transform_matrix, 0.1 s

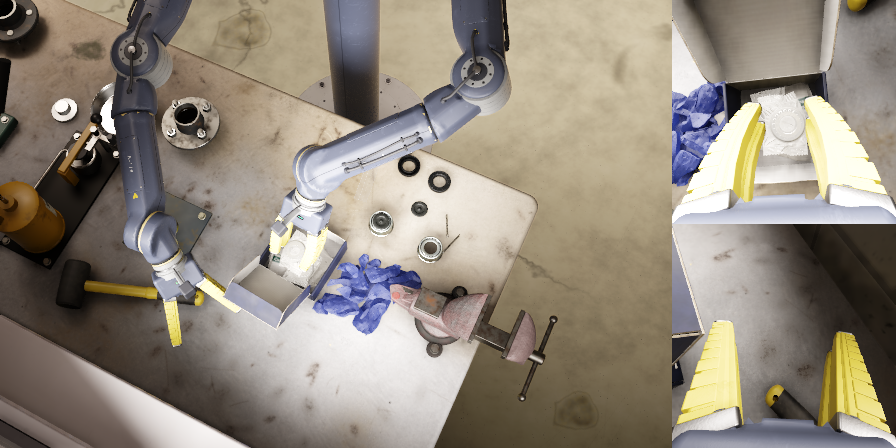R 919 -194 60, 57 43 -69, 60 -80 0, 110. L 748 -40 52, 50 -23 -84, -42 -91 0, 53. Camera 1216 181 1541, -34 -9 -93, -12 99 -5
right matrix: 0.556 0.602 0.573 0.919 0.417 -0.798 0.434 -0.194 0.719 -0.002 -0.695 0.060; gripper: 0.110
left matrix: 0.757 -0.422 0.498 0.748 -0.352 -0.907 -0.233 -0.040 0.550 0.001 -0.835 0.052; gripper: 0.053

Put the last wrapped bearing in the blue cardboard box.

right matrix: 0.555 0.602 0.573 0.919 0.417 -0.798 0.435 -0.194 0.719 -0.002 -0.695 0.060
left matrix: 0.758 -0.421 0.498 0.747 -0.351 -0.907 -0.232 -0.040 0.550 0.001 -0.835 0.046; gripper: 0.064
